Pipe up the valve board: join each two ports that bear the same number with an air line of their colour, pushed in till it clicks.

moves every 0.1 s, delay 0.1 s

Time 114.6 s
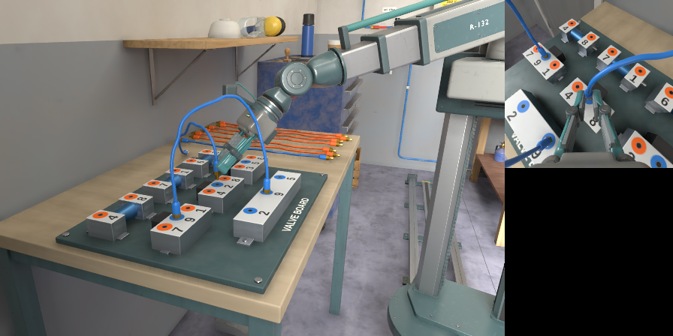C520 R484567436435570471459500591012e544519458

R500509501
R500507501
R500506500
R500507500
R499509500501500498500
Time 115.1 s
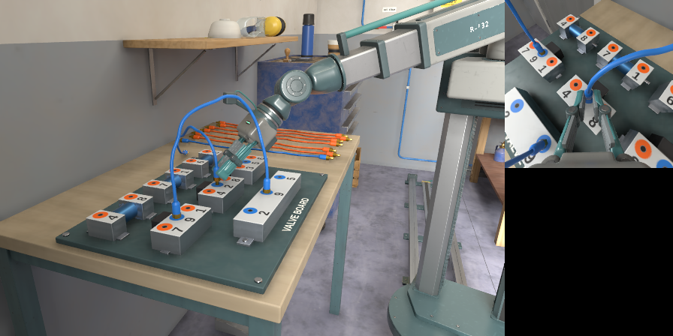C520 R484570437435570471459500591012e544523459

R499511499
R498513499502500497500
R498514499502500497500
R498516499502500496500
R498518499
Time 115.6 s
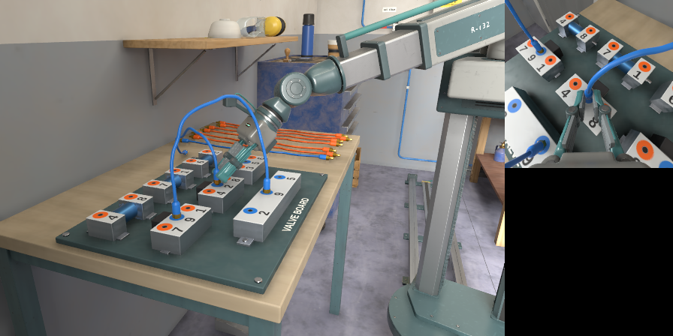C520 R484571437435570471459500591012e543524458

R498520499
R498518499
R498516499
R498512499502499497500
R499507500501500498500
